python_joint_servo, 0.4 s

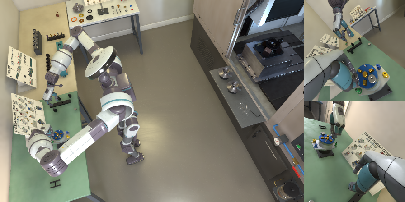R joints 91 74 -101 124 64 -43 25, 543 -268 190, -1 0 -100, 83 56 -1, 19, tips 22 30 153, 22 86 155, 9 54 92. L joints 108 37 -126 104 123 -29 -48, 586 29 161, 2 0 -100, -1 100 0, 9, tips 21 -37 153, 24 -77 155, 9 -56 78. Torso joints 569. Base. Camera -76 993 1805, -11 -52 -84, -96 28 -5
right.servo_j([1.582, 1.298, -1.760, 2.169, 1.120, -0.750, 0.441])
right.gripper.move(0.019)
right.move_thumb(0.022, 0.030, 0.153)
right.move_index(0.022, 0.086, 0.155)
right.move_middle(0.009, 0.054, 0.092)
left.servo_j([1.890, 0.637, -2.192, 1.817, 2.146, -0.511, -0.839])
left.gripper.move(0.009)
left.move_thumb(0.021, -0.037, 0.153)
left.move_index(0.024, -0.077, 0.155)
left.move_middle(0.009, -0.056, 0.078)
torso.move(0.569)
base.move(0.000, 0.000, 0.000)

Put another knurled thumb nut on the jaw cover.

right.servo_j([1.582, 1.297, -1.761, 2.168, 1.120, -0.750, 0.440])
right.move_index(0.022, 0.085, 0.155)
right.move_middle(0.009, 0.054, 0.093)
left.servo_j([1.892, 0.638, -2.188, 1.817, 2.148, -0.516, -0.838])
left.gripper.move(0.000)
left.move_thumb(0.022, -0.043, 0.152)
left.move_index(0.024, -0.070, 0.154)
